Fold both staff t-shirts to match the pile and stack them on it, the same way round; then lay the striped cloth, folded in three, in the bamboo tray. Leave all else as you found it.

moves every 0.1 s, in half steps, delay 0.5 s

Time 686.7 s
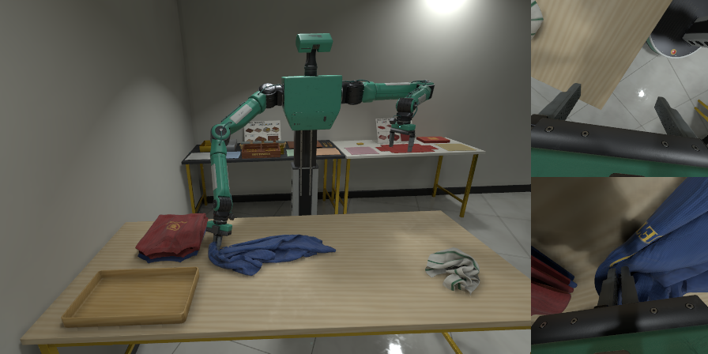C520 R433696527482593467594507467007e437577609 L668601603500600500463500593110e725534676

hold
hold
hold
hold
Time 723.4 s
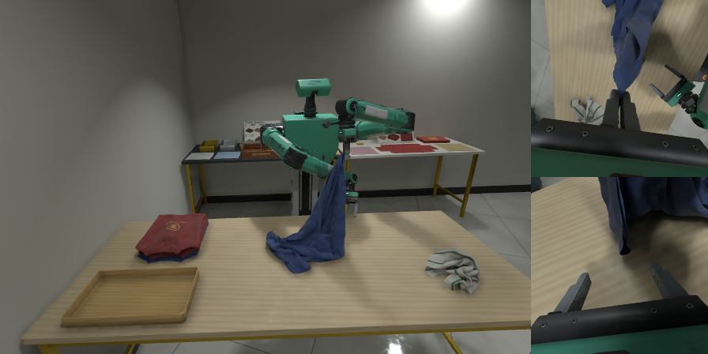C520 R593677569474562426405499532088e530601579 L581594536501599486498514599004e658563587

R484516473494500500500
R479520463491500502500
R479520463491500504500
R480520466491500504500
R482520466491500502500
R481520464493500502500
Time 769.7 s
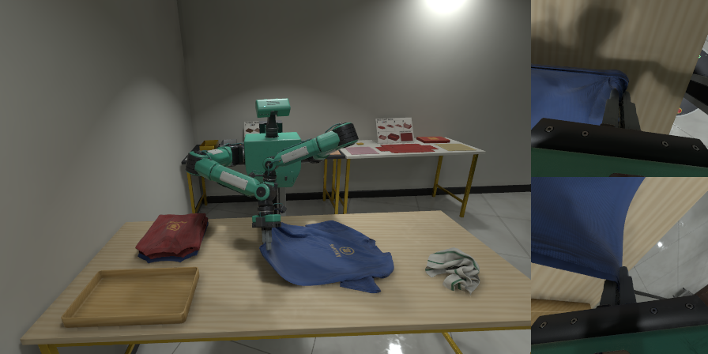C520 R493664478501588452578469445003e417597556 L490663575483598489497510599004e583572565

R448548501 L449550499
R448550501 L448550501
R446550500502500501500 L446548500
R444548501 L444548501
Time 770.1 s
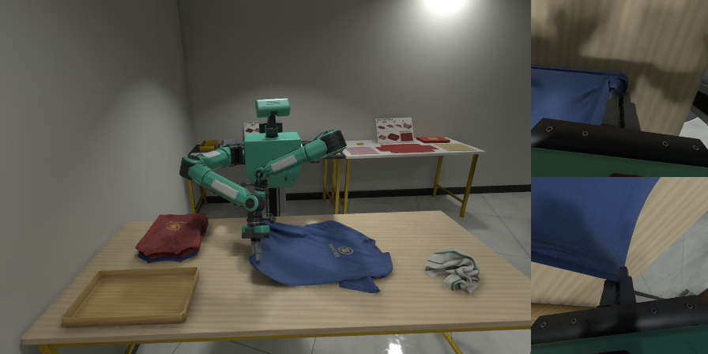C520 R482675478501588453578469445003e409602558 L479675574483598490497510599004e569579561

R442546501500500500500 L444546501e439540502
R444544501 L444544501
R460532502 L461530500
L485514500
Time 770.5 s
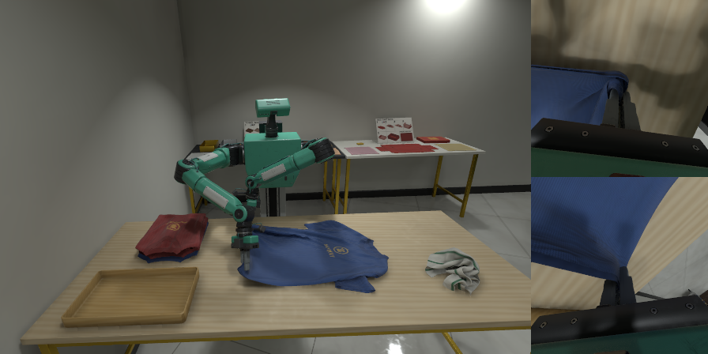C520 R471686477501588453578470445003e402607560 L468686574483598490497510599004e556588558

hold
L503498503499500502500
R501498502 L501498502
hold
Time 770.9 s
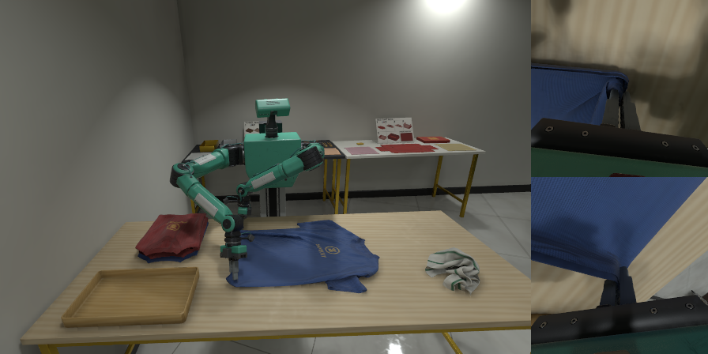C520 R459696477502588453578470445003e395613563 L456696574483598490497510599004e544596559

hold
hold
R501500502
hold
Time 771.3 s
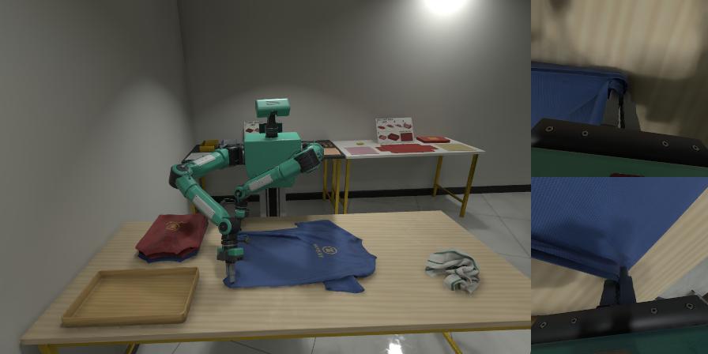C520 R457698477502588453578470445003e394614563 L454698574483598490496510599004e542598559

hold
hold
hold
R501498502500500500540 L501500502500500500540
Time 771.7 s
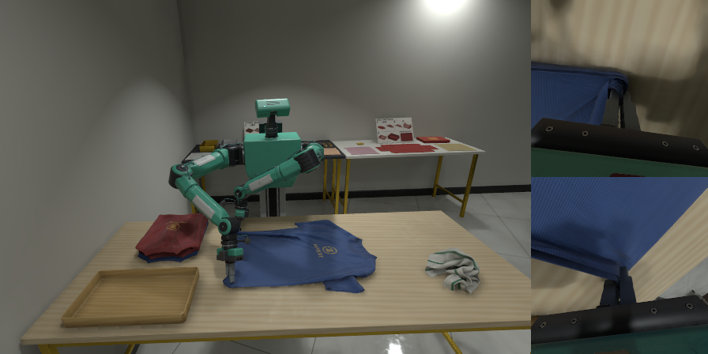C520 R456698477502588453578470445003e394614563 L454698574482598490497510599004e542598559

R501498502500500500540
R501498502500500500529 L501498502
hold
hold
hold
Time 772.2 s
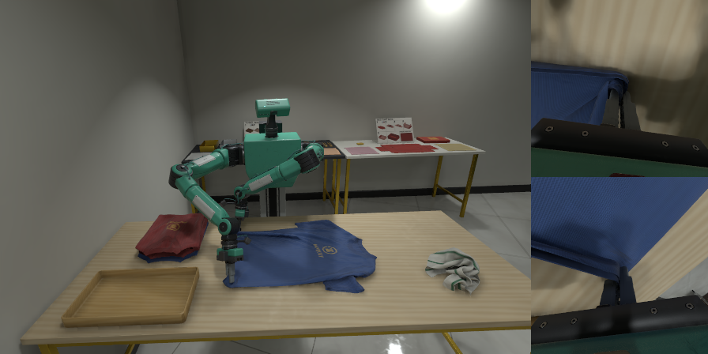C520 R456698477502588453578470445003e394614563 L454698574482598489496510599004e542598559

hold
hold
R498494499 L497496503
R485486496 L486488507
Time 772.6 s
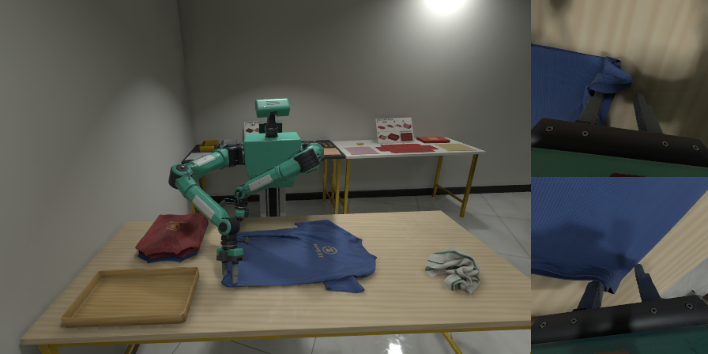C520 R456698477502588453578469445044e394614564 L454698574483598490497510599044e542598559

R475476493 L477476508
R476466496 L481468509
R486458498 L488462507
R494454500 L495458505
R496454501e497476503 L497456503e503476505
R498454501 L497458503
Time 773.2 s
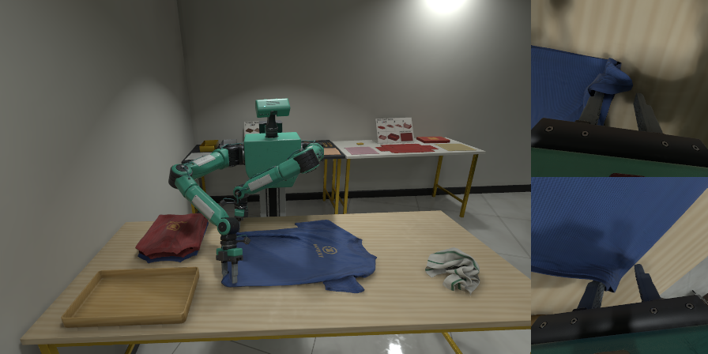C520 R455697477502588453578470445044e393614564 L453697574482598490497510599044e541598559

R498458501 L495462503
R499476502 L499478504
hold
hold
